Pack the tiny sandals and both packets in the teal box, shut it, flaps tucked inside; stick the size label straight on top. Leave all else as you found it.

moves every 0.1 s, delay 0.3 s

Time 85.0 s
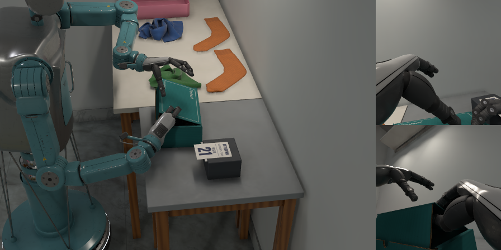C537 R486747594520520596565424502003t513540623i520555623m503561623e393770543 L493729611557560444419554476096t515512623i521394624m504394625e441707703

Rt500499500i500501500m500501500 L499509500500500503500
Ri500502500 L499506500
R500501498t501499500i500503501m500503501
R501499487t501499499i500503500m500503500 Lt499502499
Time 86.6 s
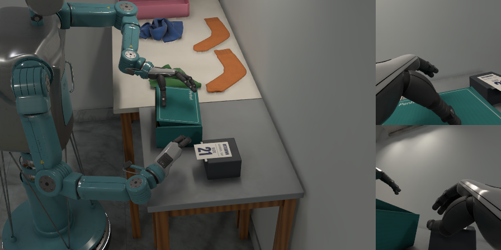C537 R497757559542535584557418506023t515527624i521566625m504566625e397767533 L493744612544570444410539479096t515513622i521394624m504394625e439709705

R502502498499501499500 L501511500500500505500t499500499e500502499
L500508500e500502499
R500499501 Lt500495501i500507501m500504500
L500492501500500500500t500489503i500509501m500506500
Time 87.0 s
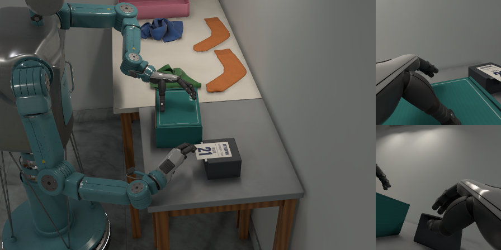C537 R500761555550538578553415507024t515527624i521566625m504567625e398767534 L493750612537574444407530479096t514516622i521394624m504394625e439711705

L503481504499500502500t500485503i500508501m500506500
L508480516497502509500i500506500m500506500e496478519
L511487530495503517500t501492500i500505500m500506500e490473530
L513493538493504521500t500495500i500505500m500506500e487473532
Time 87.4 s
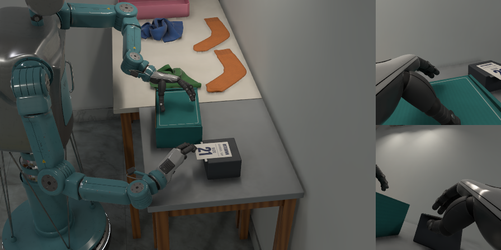C537 R501761556551538578553415507024t515527624i521566625m504567625e398767535 L493749612535575443406528479094t514509623i521402625m504398625e439710705

L514495538492504522500t500494500i500505500m500506500
L513497534493503520500t500494500i500505500m500506500
L511497530494503517500t500494500i500505500m500505500
L508498523495502513500t500495500i500505500m500505500
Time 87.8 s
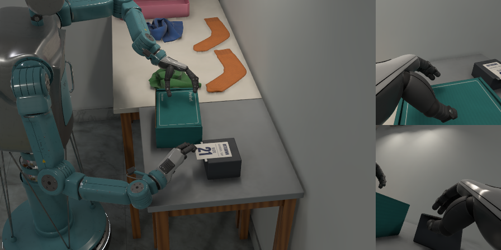C537 R501761556550538578553415507024t515527624i521566625m504567625e398767535 L497745625513576436402502482077t515498624i521408625m504405625e436701715

L506498516497501509500t500495500i500505500m500505500e497493504
L503500508499501505500t500495500i500505500m500505500e499496501
Lt500495500i500505500m500505500e500497499
Lt500496500i500505500m500505500
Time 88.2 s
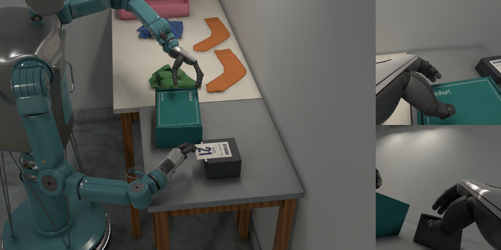C537 R501761556550538578553415507024t515527624i521566625m504567625e398767534 L500743636495571430403479486064t515492624i521415625m504412625e432694721

Lt500496500i500505500m500505500
Lt500496500i500505500m500505500
Lt500496500i500505500m500505500
Lt500496500i500505500m500505500
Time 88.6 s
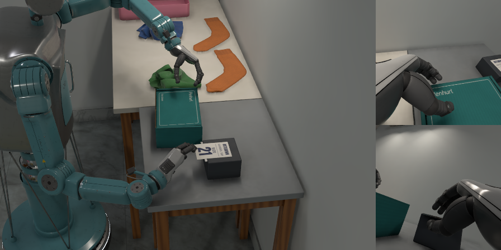C537 R501761556550538578553415507024t515527624i521566625m504567625e398767535 L501743637492570429404476487052t515486624i521421625m504418625e432692721

Lt500496500i500505500m500504500
Li500505500m500504500
Lt500496500i500505500m500504500
Li500505500m500504500
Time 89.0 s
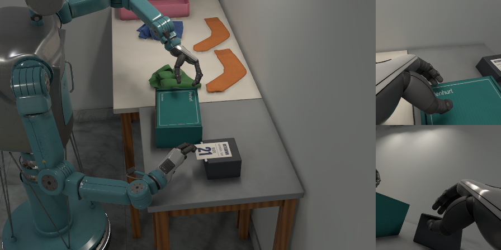C537 R501761556550538578553415507024t515527624i521566625m504567625e398767535 L501743637492570429404476487042t515482624i521427625m504424625e432692721

Lt500496500i500505500m500504500
Lt500496500i500505500m500504500
Lt500496500i500505500m500504500
Lt500496500i500505500m500504500
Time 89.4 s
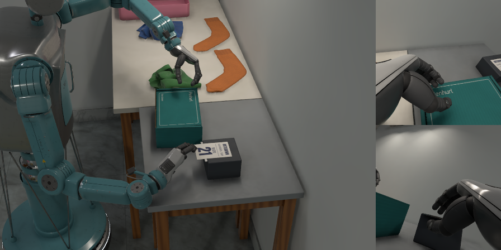C537 R501761556550538578553415507024t515527624i521566625m504567625e398767535 L501743637492570429404476487032t515478624i521433625m504428625e432692721

Lt500496500i500505500m500504500
Lt500496500i500505500m500504500
Lt500496500i500505500m500504500
Lt500496500i500506500m500504500
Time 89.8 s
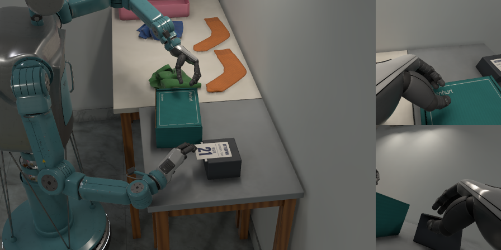C537 R501761556550538578553415507024t515527624i521566625m504567625e398767535 L501743637492570429404476487023t515474624i521439625m504433625e432692721

Lt500496500i500506500m500504500
Lt500496500i500506500m500504500
Lt500496500m500504500
Lt500496500m500504500
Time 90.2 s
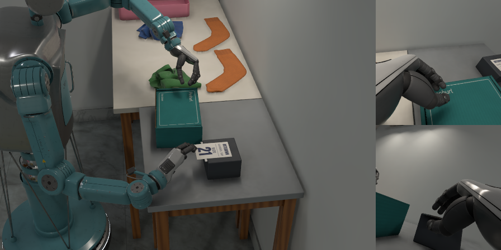C537 R501761556550538578553415507024t515527624i521566625m504567625e398767535 L501743637492570429404476487011t515469624i521446626m504439625e432692721

Rt500499501m500499500 Lt500495500m500504500
R504500500t501500500i500499500 Lt499495500m500504500
R510501501t501505499i500496499m500497499 Lt499495500m500505500
R515501502t500503500i500499500m500498500 Lt500495500m500505500
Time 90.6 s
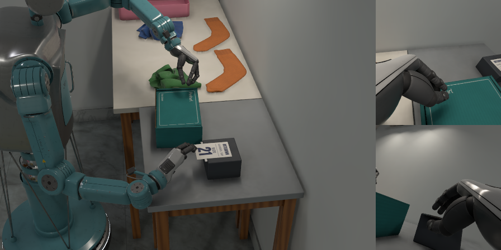C537 R501761556550538578553415507024t515527624i521566625m504566626e398767535 L501743637492570429404476487002t516464624i521450626m504444625e432692721

R516501502t500505499i500498499m500498499 Lt500496499i500502499m500501500
R515501502t501508498i499495499m500497499 Lt502486495i499509496m500503498
R513501502t500499500i500501500m500501500 Lt502485495i499510496m500503498
R509500502t500497501i500502501m500501501 Lt501494498i500504498m500501499
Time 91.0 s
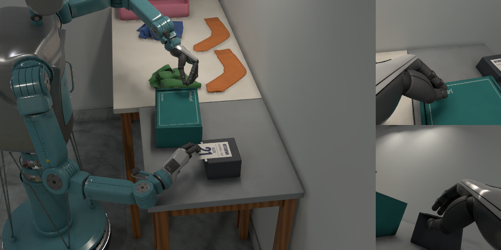C537 R506761556550538578553415507019t515530624i521564625m504564625e404766535 L501743637492570429404476487000t515460625i521449626m504449625e432692721

R504500501 Lt501498499i500503499m500499500
Lt501499499i500503499m500499501
Rm500499500
Rt500504500i500495500m500495500
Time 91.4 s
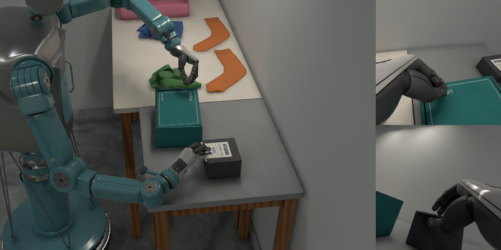C537 R510761557550538578553415507019t515530624i521564625m504564625e407765536 L501743637492570429404476487000t515458624i522449626m504449624e432692721

Rm500495500
Rt500504500i500495500m500494500
Rt500504500i500495500m500500499
Ri500495500
Rt500504500i500494500
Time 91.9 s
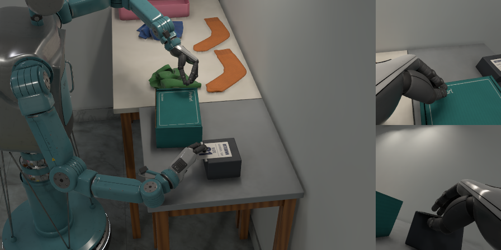C537 R510761557551538578552415507014t515532624i521561626m504562626e407765536 L501743637492570429404476487000t515459624i522449626m504448625e432692721

Rt500504500i500494500
Rt500504500i500495500
Rt500504500i500499499
Rt500504500
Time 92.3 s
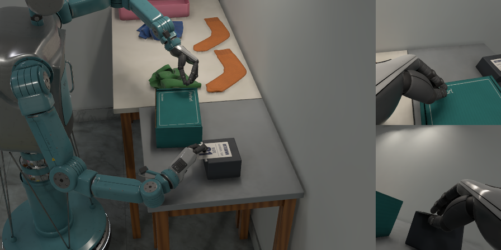C537 R510761557550538578553415507007t516537624i521555626m504563625e407765536 L501743637492570429404476487000t515459624i522449626m504448625e432692721

Rt500502499i499494498m500499500
Rt500508497i499489497m500497499
Rt501513494i499485495m500495498
Rt502515494m500495498
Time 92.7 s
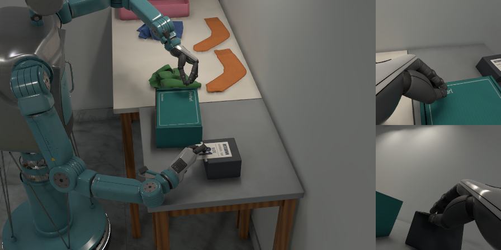C537 R510761557550538578553415507004t516539625i522554626m504563625e407765536 L501743637492570429404476487000t515459624i522449626m504448625e432692721

hold
R495498499i497488495 L499500499
R486492498e484503493 L497500498500499500500
R479485497e477503489 L496499498500498500500
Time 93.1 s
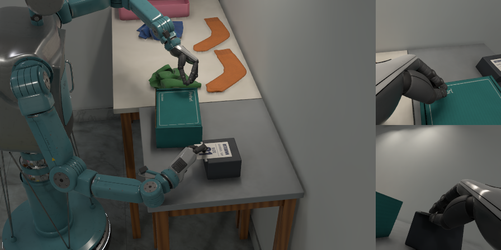C537 R510761557551537578552415507001t516541624i523551626m504561625e407765536 L501743637492570429404476487000t515459624i522449626m504448625e432692721

R476477496t504511496
R481472498
R484467500
R481466506502501500500
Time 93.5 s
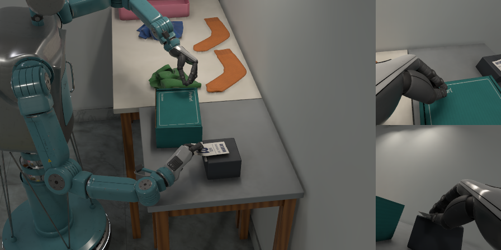C537 R505758556551538578553415507000t514543623i521550625m504560624e402766533 L500743636493570429404476486000t515459624i522449626m504448625e432692722

R477469515504502501500
R473476526506502502500
R470484536508503502500t506511496i498488495
R470490542510504502500
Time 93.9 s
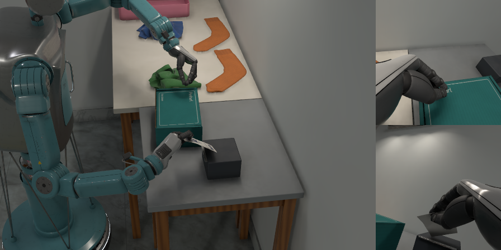C537 R496743558551537577553416505000t513543623i521550625m504560624e391766528 L500743636493570429404476485000t515459624i522449626m504448625e432692722

R472492545510504502500
R479494547509503502500
R487496549509503503500e486504519
R496498551508503503500e498504516
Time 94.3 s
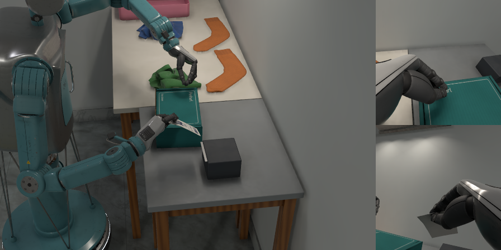C537 R484736573554530579556418492000t513543623i520550625m504559624e377768536 L500743636493570429404476485000t515459624i522449626m504448625e432692722

R504500551507503502500e507507525
R509501551506503501500e511508540
R511503551506502502500
R509511541505501501500
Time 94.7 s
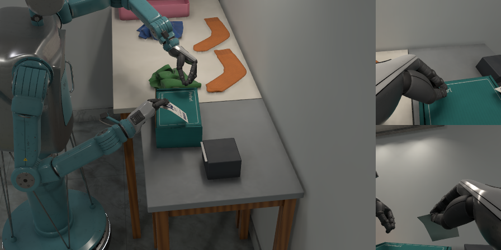C537 R479734594557522579559422479000t513543623i520550625m504559624e375771545 L500743636493570429404476485000t515459624i522449626m504448625e432692722

R504523525t508511496
R500529510500501501500 Lt501496500i499503499
R497528502t508507498i501491497m499500500
R495523500
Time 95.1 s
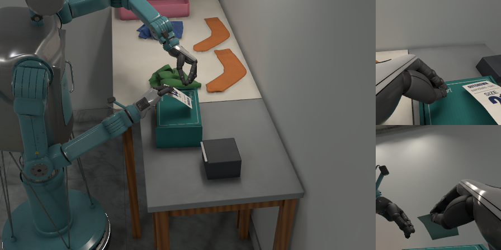C537 R483737613559516579559425471000t513543623i520550625m504559624e379772554 L500743637493570429404476485000t515459624i522449626m504448625e432692722

R495519498 Lt501497499
R496512499m501500500
R498505500
Li500503499
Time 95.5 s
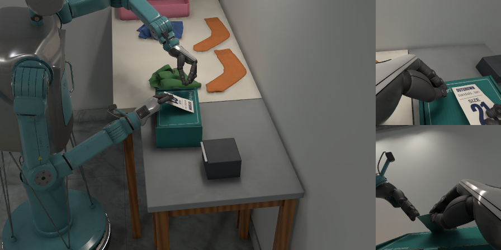C537 R482747615560517578560425471000t514542623i522550625m503560624e382771543 L500743636493570429404476485000t514458625i521449626m504448625e432692722

hold
hold
L501501492
L503503481
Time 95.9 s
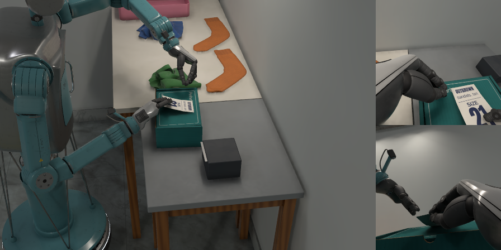C537 R481750614560517578560425471000t515541624i522549625m504561625e383770539 L500743636493570429404476485000t514458624i521449626m504448625e432692722

L506506469500501500500
L508506461t501498499e518503467
L507508461e516503467
R500500500500501500500 L505510468e512506472
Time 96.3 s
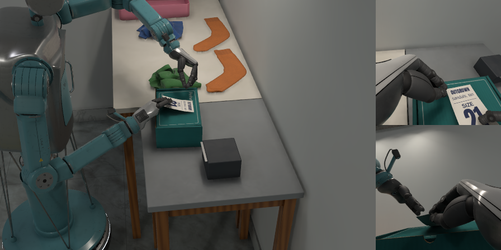C537 R481750614560517578560425471000t515541624i522549625m504561625e383770539 L501744631493570429404476486000t515458624i522449626m504448625e434692719

L503513480e507509482
L502514491e504509490
R500501500 L501516498e501509497
R501501500 L500515500e500509499
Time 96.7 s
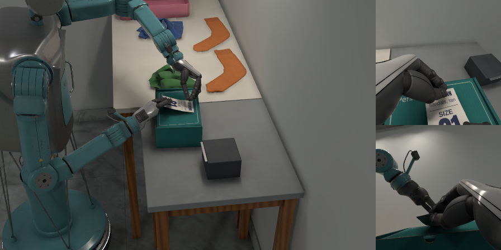C537 R481750614560517578559425470000t515541624i522549625m504561625e383770540 L503749616492570429404476486000t515459624i522449626m504448625e441695704

L498511501e500506500
L495509501
L491508500
Rt505507498i498493497 L488508500
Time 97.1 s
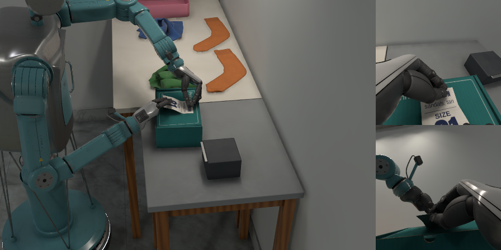C537 R481750614560517578559425470000t515541624i522549625m504560624e383770539 L504753615493570429404477486000t515459624i522449626m504451624e441698703

Rt505508497i498492496m500499499 L486508500
L485508500t501496499i499503499
Rt506510496 L485508499
Rt505506498i499497499m500500501 L486508499
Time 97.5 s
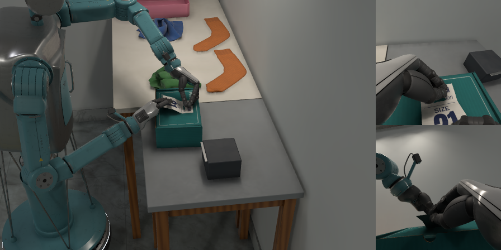C537 R481750614560517578559425470000t514540624i521548625m504560624e383770539 L500753615494570429404477486000t515459624i522449626m505451623e440698705

L490507500
L494508500t501497499i500503499
Rt505508497m500499499 L501508500
Rt505509497i500495498m500498499 L506508500
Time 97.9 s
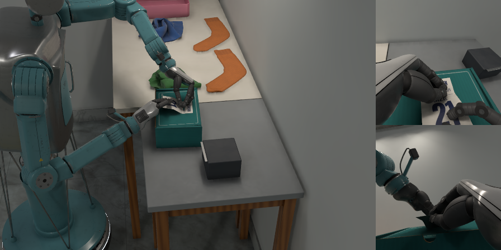C537 R481750614560517578559425470000t514540624i521548625m504561625e383770539 L496753615494570429404478486000t515459624i521449626m505449624e440699708

R502500500t503504499i500498499m500499500 L508507500e503499493
R504498499t500499500i500501500m500501500 L510506501
R505496498t500498500m500502500 L510505501
R505496498t500501500m500500501 L508505502
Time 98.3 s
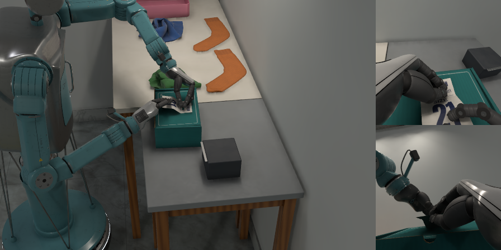C537 R481750614560517578559425471000t514540624i521548625m504561625e383770539 L498754615493570429404477486000t515460624i521449626m505454622e440699707

R504496498t500502500m500500501 L505505501
R504496498t501501499i500504501m500501500 L503505501
R503497498t501494499i500513501m500508499 L502505501
Rt501487499i501525500m500512500
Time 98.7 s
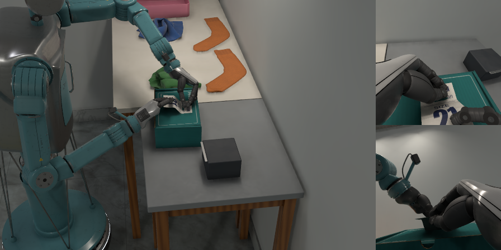C537 R482749614560517578560425471003t514536625i521547624m504562626e383770541 L501754615493570429404476486000t515460624i521449626m505455621e441698705

Rt501486499i500522500m500509500
R501500500t501488500i500513500m500503501
Rt501492500i500502500m500498500
Rm500496500
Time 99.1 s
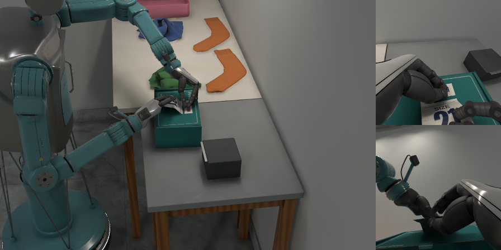C537 R483748613560517578559425470027t514527623i521566625m504572625e383771542 L501754615493570429404476486000t515460624i521449626m505455621e441698704

Rt502496501
Rt502498501
R499500500t502500501 L501505501
R490497496t501502501
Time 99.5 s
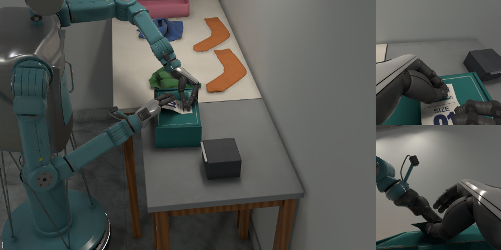C537 R483748613560517578559425471034t515520623i521569625m504569625e383771542 L501754615493570429404476486000t515460624i521449626m505455621e441698704

R480493491t502503500
R477488477t504503500
R480484463t505499500i500504500m500504500 L501505502
R489483452t503492500i500509500m500510500 L504504506
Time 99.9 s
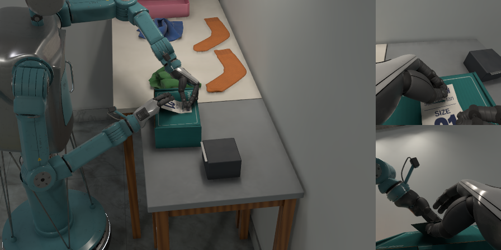C537 R481747612561517578559425471033t513521624i521568625m504568625e381770542 L501754615493570429404476486000t515460624i521449626m505456621e441698704

R497484448t501484500i500514501m500515500 L508503512
R505483447t500481499i500513500m500514500 L507503516
R509483448t500484499i500509500 L500503516
R511483452 L488504511
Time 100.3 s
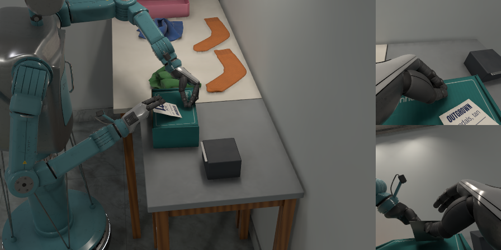C537 R474740595560517578560425471041t517518624i521574625m504574625e372766530 L502754616493570429404476486000t515460624i521449626m505455621e441698705

R510485457t499495499 L476505505t500497499e494498514
R508489466t499499500 L467506501
R506492475t498502500 L463506499
R504496486t498504500 L462506498
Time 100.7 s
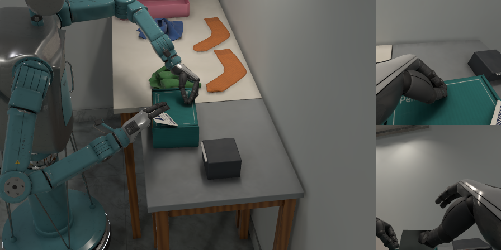C537 R478732572560518578560425471071t517500623i521585625m504586625e377745501 L499753621493570429404477486000t515459624i521449626m505452623e438698711

Rt499505500e502494496 L464505497
Rt499505501 L474505492
Rt500504501 L486505486
Rt500504501 L498504485
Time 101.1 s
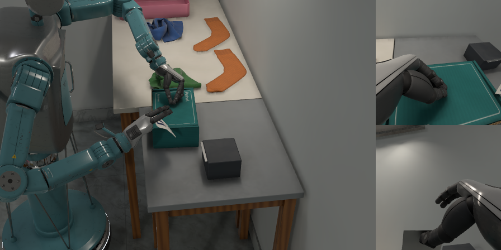C537 R479730566560517578560425471068t515502623i521585625m504586625e378738496 L486754620494570429404477486000t515459624i521449626m505452623e436699715

L507504487e507498487
Rt500503500 L518503493
L525502498
L530502501
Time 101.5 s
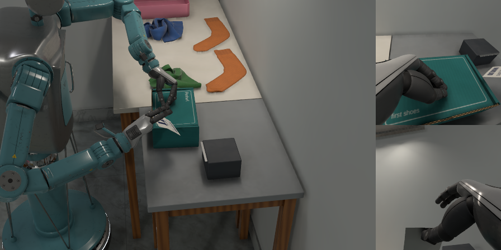C537 R479730566560517578559425471063t515507625i521585625m504586625e378737496 L482754615493570429404477486000t515460624i521449626m505454622e437701713

L532502501
Rt500499500 L532502497500500500500e507496482
L531502494
L524502490
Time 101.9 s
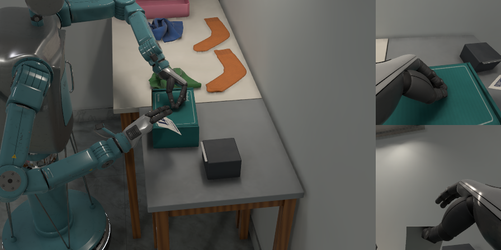C537 R479730566560517578559425471061t515509624i521585625m504586625e378737496 L492754614492570429404476487000t515460624i521449626m505455622e439699709

Rt500499500 L513503488
L496504490
Rt500499500 L480504494
Rt500499500 L467505496e496501512
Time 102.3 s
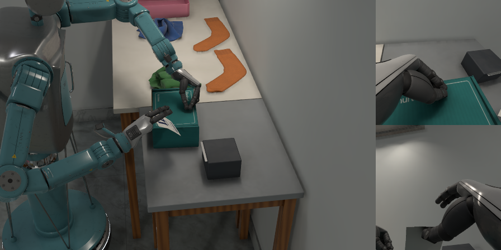C537 R479730566560517578559425470062t515509624i521585625m504586625e378737496 L503753610492570429404476487000t515460624i521449626m505454622e442698700

L461506498e495503515
L459506498e495505514
Rt500499500 L461504498
L473492499
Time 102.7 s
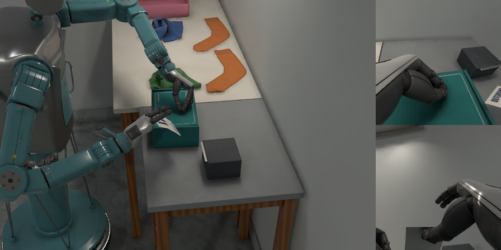C537 R479730566560517578559425471063t515508624i521585625m504586625e378737496 L492753608493570429404477486000t515459624i521449626m504451623e441699704

L489477503
L500470518499500498500t500505500i500495501m500492502e492479519
L503473535499500495500t500520501i501481502m500480502
L504479548499500493500t500531501i502467501m500469501
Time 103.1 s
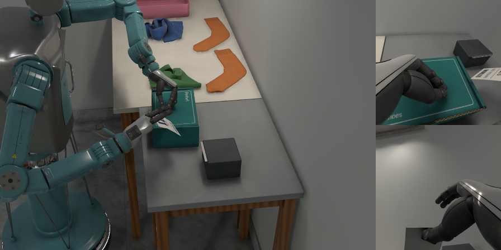C537 R479730566560517578559425471063t515507624i521585625m504586625e378737496 L481749608493570429404476486000t515459624i521449626m504449625e440698708

L505483552499500492500t500528500i500475500m500476499
L505485553499500492500i499482498m500484498e467494543
Rt501500500 L505485553499501492500i499492498m500493499e465493539
L505486550499500492500e465494534
